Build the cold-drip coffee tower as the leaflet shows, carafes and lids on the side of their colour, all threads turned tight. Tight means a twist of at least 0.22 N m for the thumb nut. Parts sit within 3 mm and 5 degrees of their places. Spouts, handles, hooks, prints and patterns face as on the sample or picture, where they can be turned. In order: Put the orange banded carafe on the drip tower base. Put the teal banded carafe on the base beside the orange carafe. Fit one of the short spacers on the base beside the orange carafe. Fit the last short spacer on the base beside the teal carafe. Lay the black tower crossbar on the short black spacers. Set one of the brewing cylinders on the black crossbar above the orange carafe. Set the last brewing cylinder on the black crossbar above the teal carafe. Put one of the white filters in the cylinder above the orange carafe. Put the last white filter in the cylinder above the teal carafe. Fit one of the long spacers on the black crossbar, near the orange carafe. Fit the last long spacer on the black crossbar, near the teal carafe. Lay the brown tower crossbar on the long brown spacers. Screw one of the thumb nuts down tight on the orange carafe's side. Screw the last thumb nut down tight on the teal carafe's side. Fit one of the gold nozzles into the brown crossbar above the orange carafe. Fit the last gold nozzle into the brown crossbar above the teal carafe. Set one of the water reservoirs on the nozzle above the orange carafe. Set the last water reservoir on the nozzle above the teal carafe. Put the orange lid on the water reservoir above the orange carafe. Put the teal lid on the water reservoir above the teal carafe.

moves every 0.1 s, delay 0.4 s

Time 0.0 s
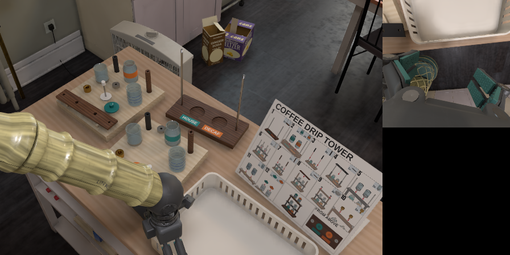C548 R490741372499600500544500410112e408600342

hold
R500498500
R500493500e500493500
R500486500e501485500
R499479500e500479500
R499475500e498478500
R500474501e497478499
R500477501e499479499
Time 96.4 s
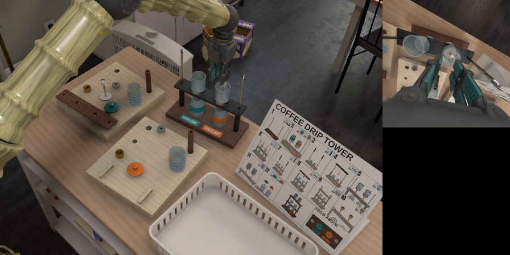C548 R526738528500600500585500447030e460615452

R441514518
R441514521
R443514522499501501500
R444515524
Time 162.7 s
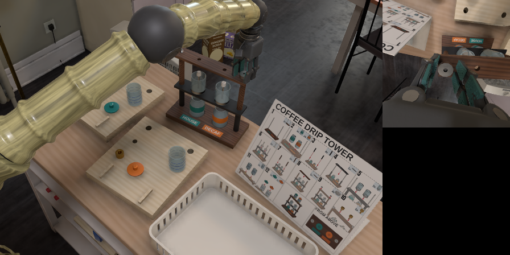C548 R548729521500600499432500573034e485627430

R499499500500558499500e481491521
R499499500500558499500
R499499500500558499500
R499499499500558499500
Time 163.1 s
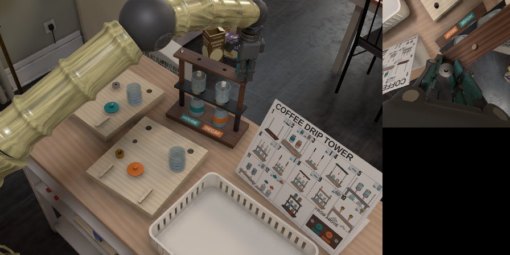C548 R548729522499600500502500600028e480623435

R499499499500558499500
R499499499499557500500
R499499499499558500500
R498499499499558500500e479502524
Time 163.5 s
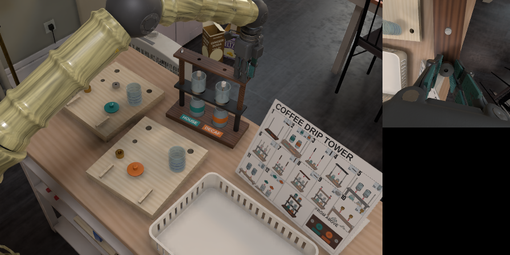C548 R548729522499600500579500562028e473621443

R498499499499558500500
R498499499499558500500
R498499499499558500500
R498499499499558500500
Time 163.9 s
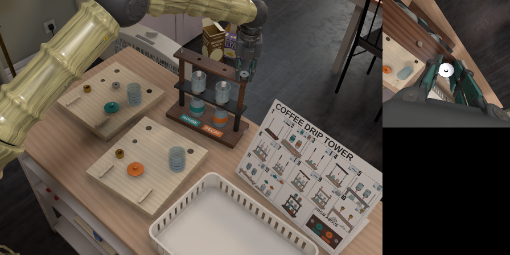C548 R548729522500600500598501480028e466620451

R498499499500557500500
R498499499500557500500e483511520
R498499499500558500500
R498499499500557500500
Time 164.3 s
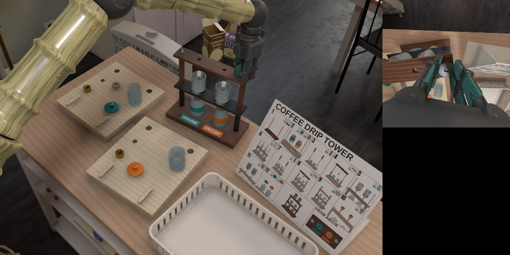C548 R548729522500600500547500412028e457622460

R498499499500556500500
R498499499500555500500
R498499500500555500500e488514516
R498499500500554500500
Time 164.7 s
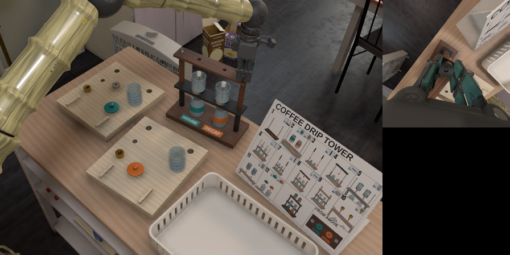C548 R548729522500600500463500407027e450626468

R498499500500554500500
R498499500500555500500
R498499500500555500500e490514512
R498499500500555500500e487521516
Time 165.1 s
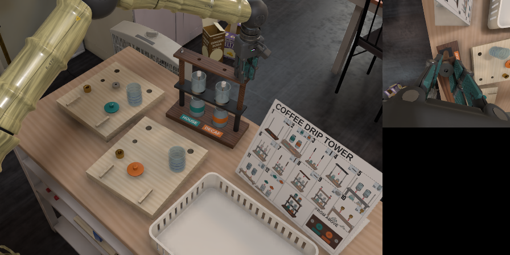C548 R548729522500600500406500465027e445631475

R499499499500556500500e481539524
R499499500500550500500e480548525
R499498501500529499500e488533516
hold
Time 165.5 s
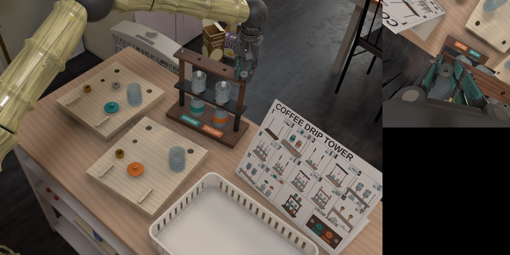C548 R548729522499600500411499545027e441637480

hold
hold
R498498499
R498498499499493500513e501492497
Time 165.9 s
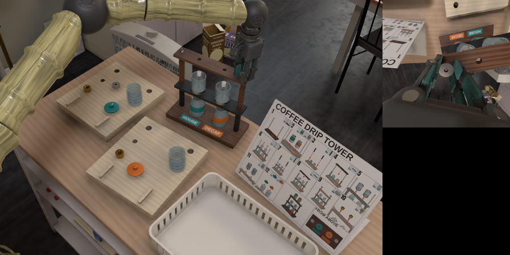C548 R548729522499600500450499587027e434652488

R498499499499471500500e511468485
R499498499500451500500e522445469
R499497499501444500500e526448465
R499497500501443500500
R499499502500444500500
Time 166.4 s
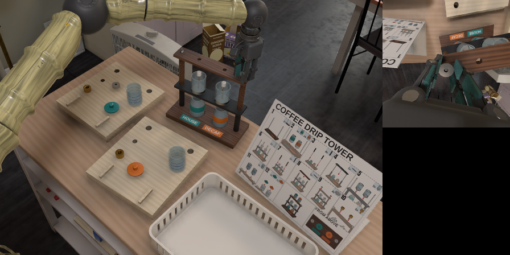C548 R548729522499600500447500585032e434651488

R498500503499444500500
R499499501500444500500
R499498498500444500500
R500498498500443500500
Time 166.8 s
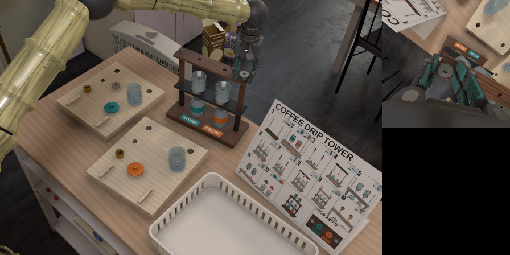C548 R548729521499600500402499522041e444632476

R499500500500442500500
R500500501500442500500
R499499500500442500500
R499498499500441500500
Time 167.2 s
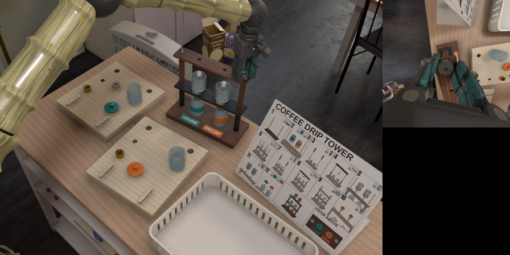C548 R548729522500600500419499441041e449627470

R499499500500442500500
R499500500500442500500
R499499501500442500500
R499499500500442501500
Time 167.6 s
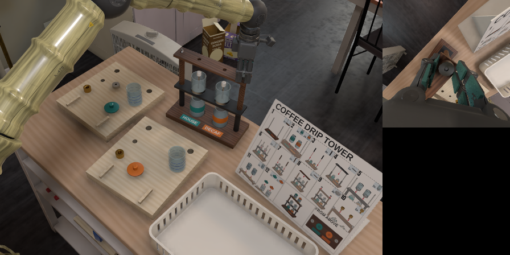C548 R548729522500600500494500400041e456622461

R500499500500442500500
R500499500500442500500
R499499500500442500500
R498500500500442500500e515503482
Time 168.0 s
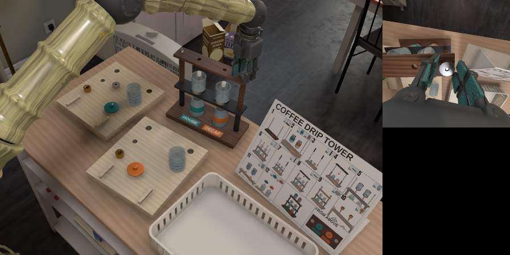C548 R548729522500600500573500432041e464620452

R498500500500442500500
R499499500500442500500
R499498500500442500500
R499499500500442500500
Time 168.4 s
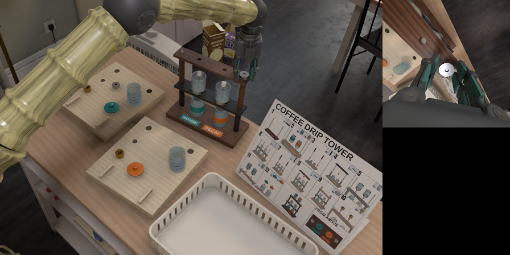C548 R548729522500600500599500514041e472621443

R499500500500441500500
R499500499500442500500
R499499500500445500500
R499499500500464500500
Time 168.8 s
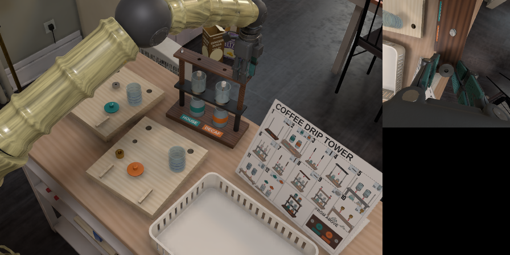C548 R548729522500600499553501585041e479623436

R499499500500486500500
hold
hold
R499499499500523500479
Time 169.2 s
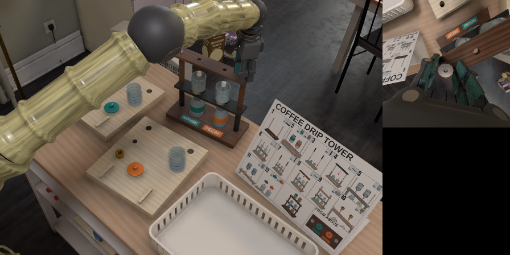C548 R548729522500600499469501595041e486627429

R499500499500546500500
R499499501500556500500
R499499500500558500500
R499499500500557500500
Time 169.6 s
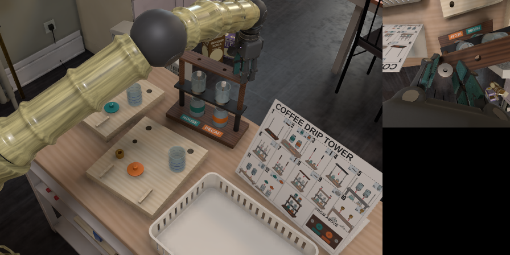C548 R548729522500600499458501591041e486628428

R499499499500557500500
R499499499500558499500
R499499499500558499500
R499499499500557500500
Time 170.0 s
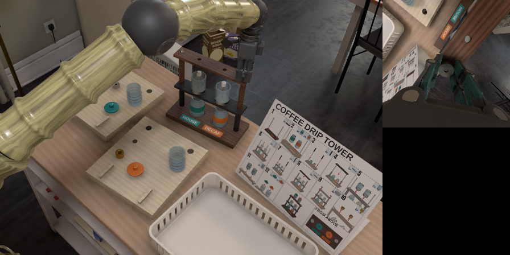C548 R548729522500600499533501594029e481624434

R499499499499559500500
R499499498499558500500
R498499499499558500500
R498499499499558500500
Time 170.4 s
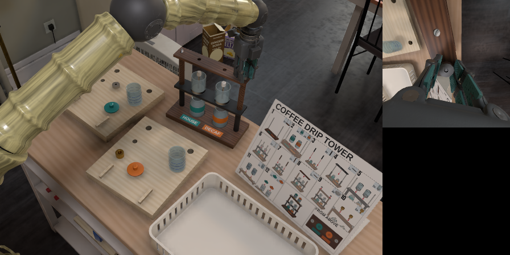C548 R548729522499600500593500536029e474621441

R498499499499559500500
R498499499499559500500
R499499500500490500500
hold
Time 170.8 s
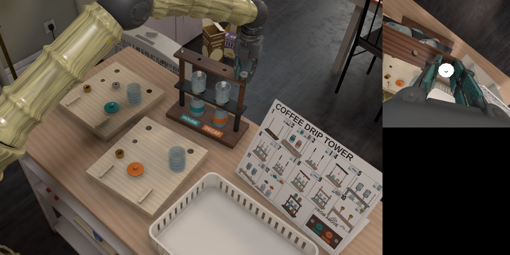C548 R548729522500600500588500452029e467620449

hold
hold
hold
R499498501501499500516
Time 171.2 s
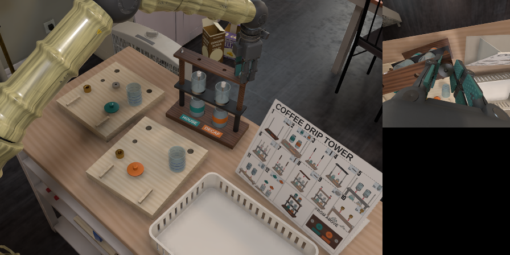C548 R548729521500600500549500413030e462621455

hold
hold
R499498500
R499496500
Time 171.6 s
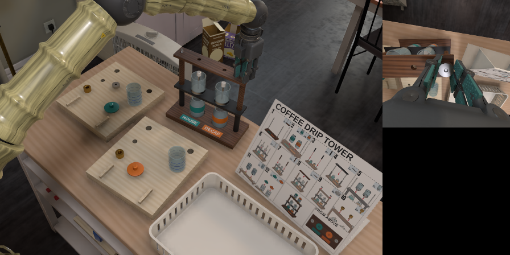C548 R548729522500600500566500425029e464620453

R499493500
R497485501
R491477503500500500507
R476475510500498500500
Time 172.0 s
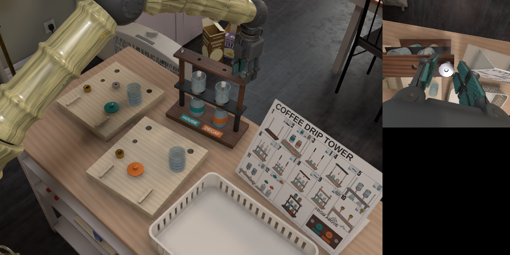C548 R548729522500600500566500425046e464620453

R460478518499495500500
R449485524499490500500
R443491526500484500500
R441495527500478500500
